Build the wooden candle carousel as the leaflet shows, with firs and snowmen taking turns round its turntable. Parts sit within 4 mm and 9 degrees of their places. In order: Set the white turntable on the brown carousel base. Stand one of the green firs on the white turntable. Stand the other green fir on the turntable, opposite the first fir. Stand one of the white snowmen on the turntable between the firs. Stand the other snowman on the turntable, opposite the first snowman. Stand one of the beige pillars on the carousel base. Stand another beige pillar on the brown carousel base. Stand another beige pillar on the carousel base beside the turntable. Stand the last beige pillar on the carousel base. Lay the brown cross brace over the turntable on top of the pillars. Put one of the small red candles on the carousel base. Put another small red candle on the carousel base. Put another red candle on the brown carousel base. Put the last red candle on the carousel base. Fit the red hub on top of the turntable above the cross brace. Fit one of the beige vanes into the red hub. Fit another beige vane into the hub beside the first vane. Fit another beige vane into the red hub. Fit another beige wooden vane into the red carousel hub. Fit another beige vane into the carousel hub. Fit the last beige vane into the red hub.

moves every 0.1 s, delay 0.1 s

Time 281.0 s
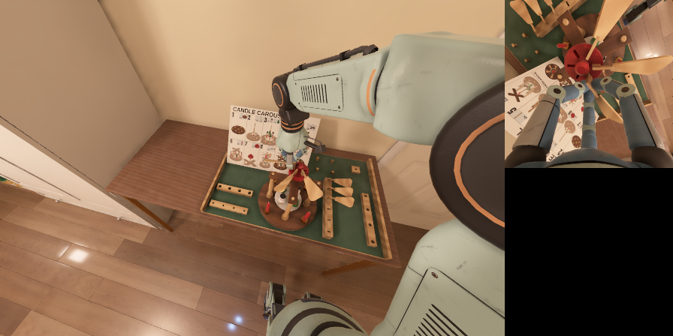C554 R530610335517599497404515475001t500494646i510507646m494504646e542515260

hold
R500502500
R500503500
hold
hold
hold
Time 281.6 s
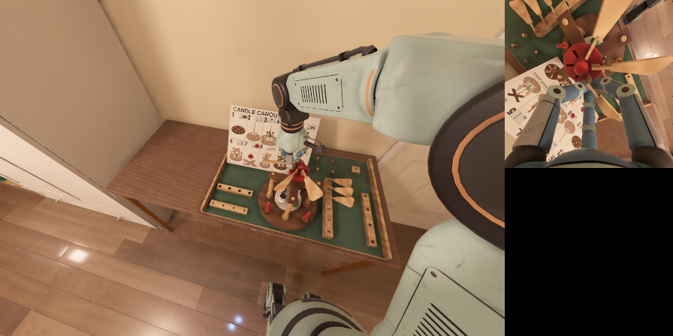C554 R529610335517599497404515475001t500494646i510507646m494504646e541515260

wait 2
R501498500499500500500
R501494501497500501500
R501493502493500502500t500508496i491494495m509495494
R501494502489499503500t500506497i492495496m507496496
R501495502487499503500
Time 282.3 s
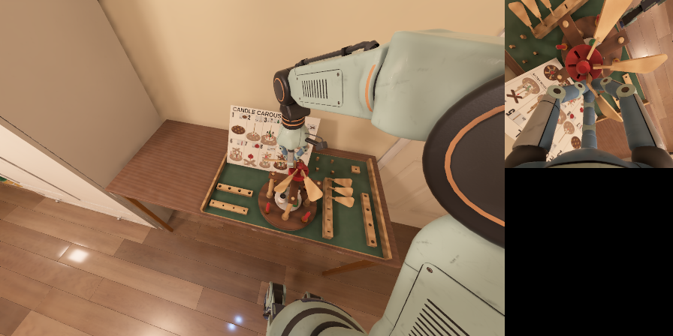C554 R530608335515598489404512474001t500494646i510507646m494504646e541517264

R502497502488499503500
R502498502490499502500t500508496i491494495m509495495
R501498501493499502500t500507497i492495496m508496496
R500499500496500501500
hold
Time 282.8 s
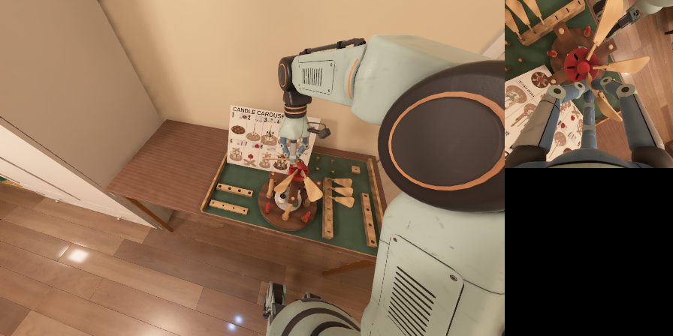C554 R530606335511596473404502471001t500494646i511507646m494504646e541522271

hold
hold
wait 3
R500502500500500503500
R501504500501500506500
R501504500501500507500
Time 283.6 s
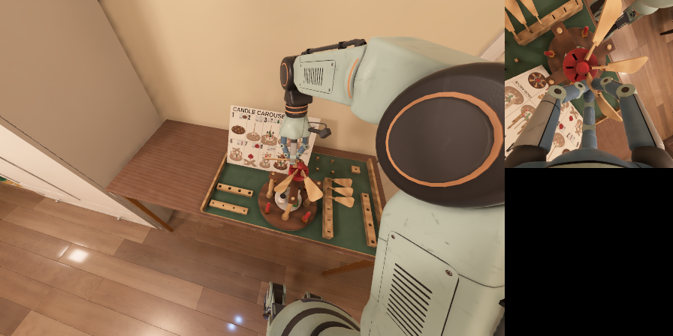C554 R530607335508596471404499471001t500494647i511507646m494504646e541522272

R501504500501500506500
R501505501
R500504502
R499503502
R499503502
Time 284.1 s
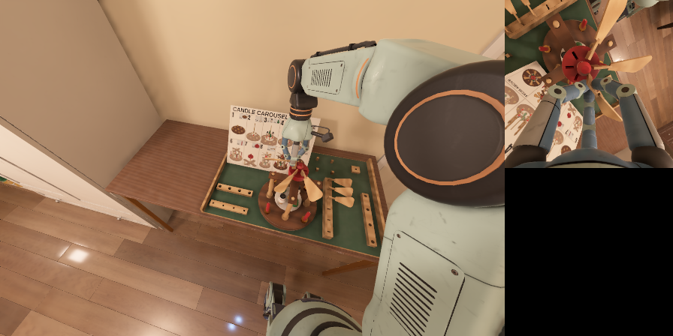C554 R530609336501596472404493471001t500494647i511507646m494504646e543522272

hold
R499502502
R499502502
R500502501501500500500
R500501499504500499500
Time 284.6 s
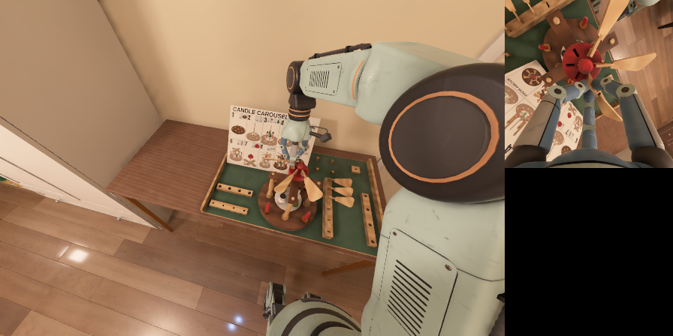C554 R530611337501596473404493471001t500494647i511507646m494504646e543522272

R500500497508500498500
R499499495512500498500
R499499494513501497500
R499499495512501497500
R499500497509500498500
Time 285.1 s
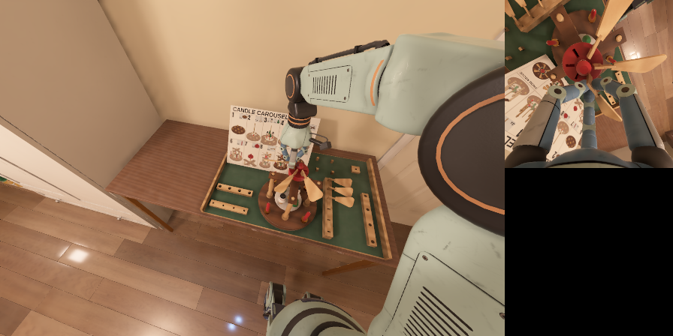C554 R530611335505599491404503472001t500494647i511507646m494504646e543517264

R499500498506500499500
R500500499503500499500
R500500500
hold
hold
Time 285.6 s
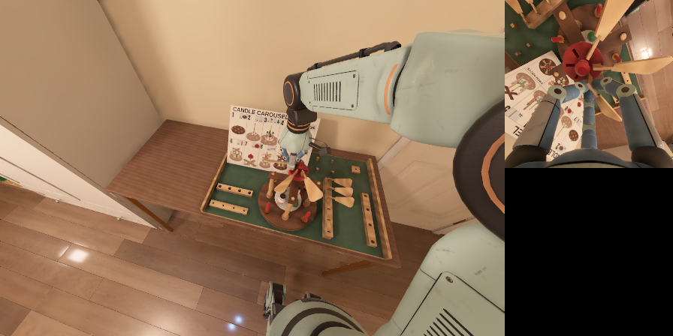C554 R530611335507600498404507472001t500494647i511507646m494504646e544514258

hold
hold
R501502500502502501500
R501503500503504502500
R502504499504504503500
R502505500504504504500
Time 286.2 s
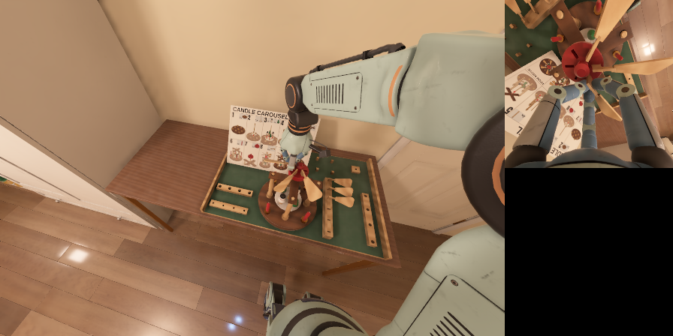C554 R530612335505600501403506476001t500494647i511507646m494504646e544513257

R502505500504504504500
R502504500503503503500t500505497i494496496m506496496
Rt500502499i498498499m502499499
Rt500499500i501501500m499501500
R499500500500499500500t500497500i503502500m497502500
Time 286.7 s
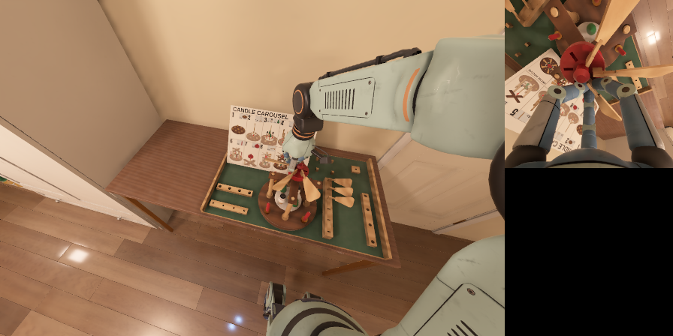C554 R531614335501600506402502481002t500494647i511507646m493504646e545512255

R498501500500497500500t500495500i504502500m496503500
R497501500500496500500t500490500i508504500m493504500
R497500500500496500500t500491500i506502500
Ri501500500
R499500500500498500500i498498500
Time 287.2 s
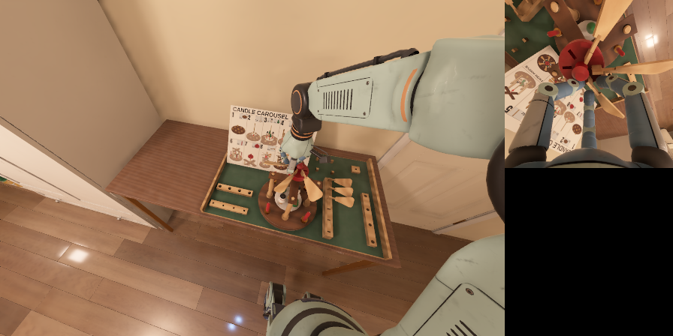C554 R529614335500600506403502475020t500483647i518511646m486508646e545512255

hold
R500500500m499500500
hold
hold
R500493500
R500485499500502500500t500501500m501500500
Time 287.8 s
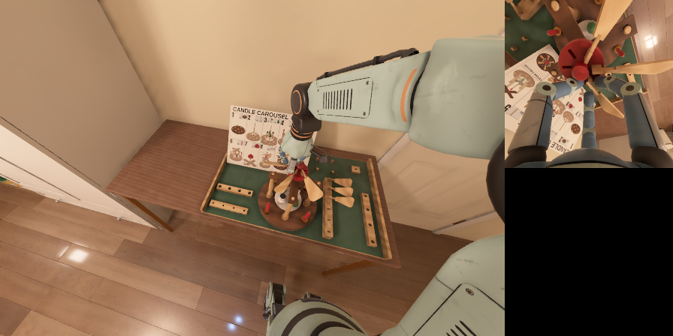C554 R529613335500600506403502474020t500482647i516509646m485509646e545512255

R503476501500509501500i499499500
R507472503500517502500
R514477503500527504500
R520487503499534505500
R525497503499537505500
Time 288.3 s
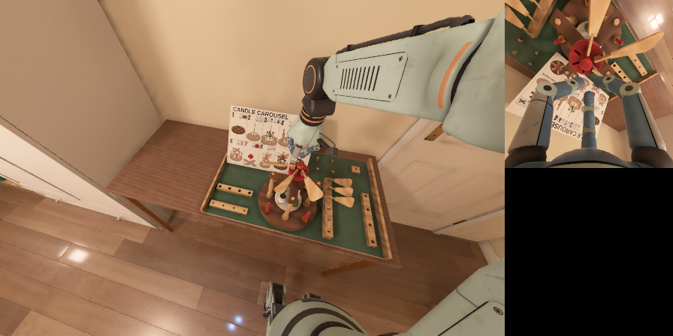C554 R535601336497600506401497513018t500483647i515508646m486509646e548510251

R529506502498537504500
R530514500498536504500
R530519498498536504500
R530521497498536504500
R529523497498536504500
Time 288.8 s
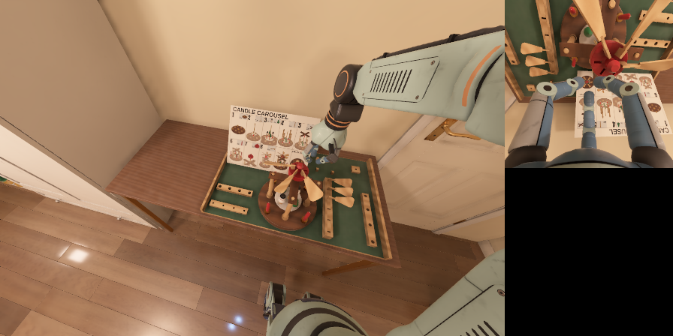C554 R551609336493600506434491574018t500483647i515508646m486509646e552511253

R527526497497536503500
R525527497497537504500
R523528496497537504500
R522528495497536504500
R523527495496536504500
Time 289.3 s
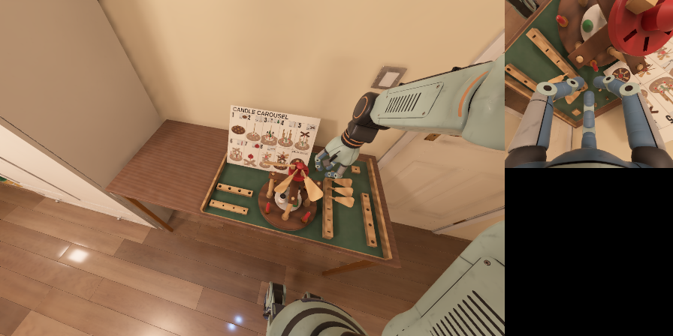C554 R563622334490599506491494599018t500483647i515508646m486509646e556513257

R523527495496536504500
R523528495495536504500
R523528496495535504500
R522530496495536504500
R520532496495536504500
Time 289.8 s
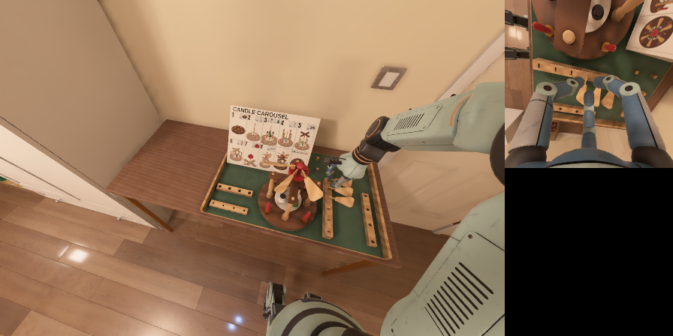C554 R577639331485599505562506578018t500483647i515508646m486509646e564520267

R518533497494536503500
R516534497494534503500
R513534497495530502500
R510531498496523501500
R505524499498512501500
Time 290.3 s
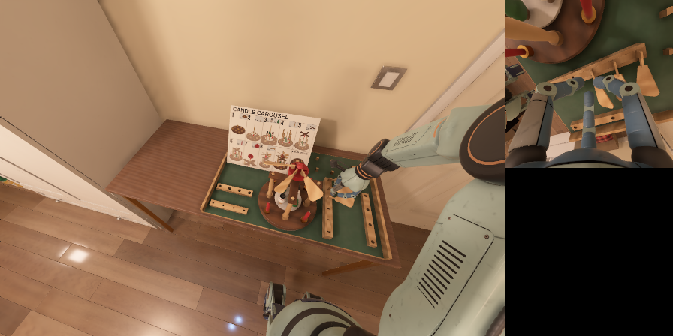C554 R584656330482598504593516533018t500483647i515508646m486509646e571528274

R501517499
R500508500
hold
R500500500
hold
hold
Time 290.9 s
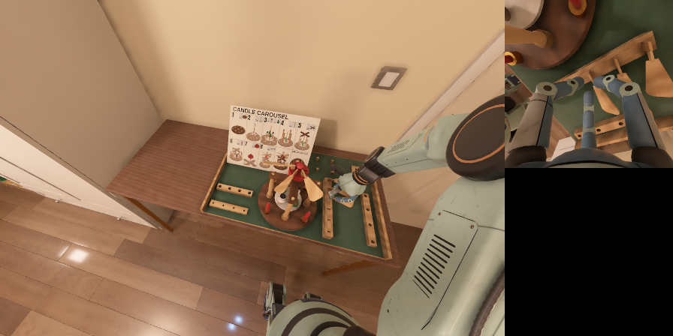C554 R585662330482598504595516527018t500483647i515508646m486509646e574532278

hold
R499507500
R499514500
R499516501
R500515501t500505500i496498500m504497500
R500510500
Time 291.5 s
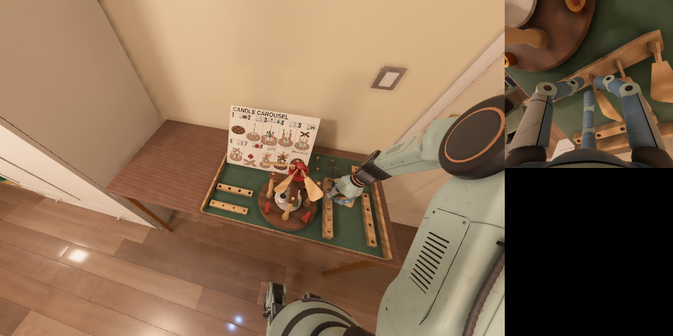C554 R585667330482598504595516527018t500483647i515508646m486509646e574535281

Rt500505500i496498500m504498500
Rt500505500i498499500m505498500
R500500500t500505500i500501500m505498500
Rt500505500m505498500
Rt500505500m505498500
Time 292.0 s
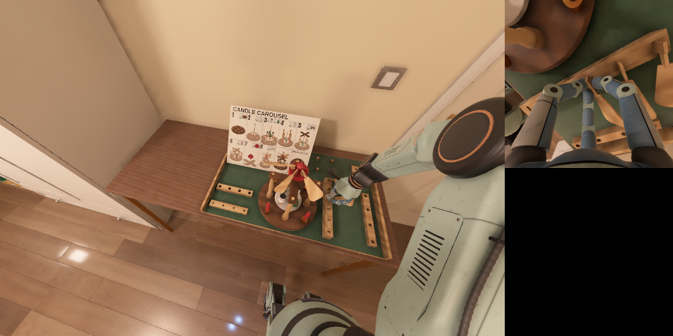C554 R585669330482598504595516527006t500491647i513507647m491504647e575536282

Rt500502498i496498498m503499498
Rt500505497i492495496m507496495
Rt500506496i490494495m509495494
hold
hold
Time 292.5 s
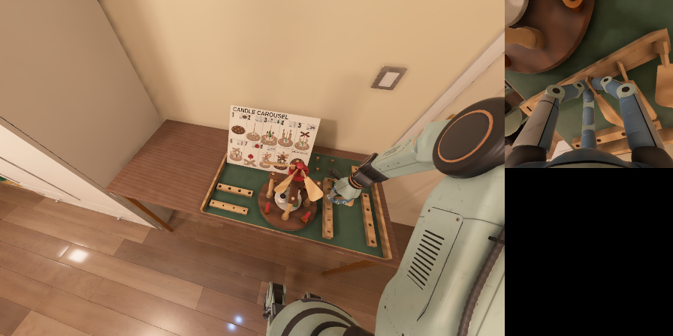C554 R585669330482598504595516527002t500493646i511507646m494503646e575536282

R500494500
R500486500
R497476501501494500500
R493468502501487500500
R489463504501479499500
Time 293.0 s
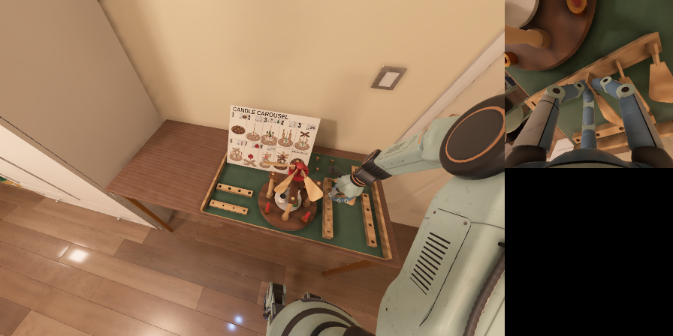C554 R584663330482598505594516530002t500493646i511507646m494503646e573533279

R485460506501472500500t500507496i491494495m508496495
R482460507501469501500t500508496i490494494m510495494
R480460508500468501500t500509495i488493493m511494493
R478461509500469501500
R477462509500469502500
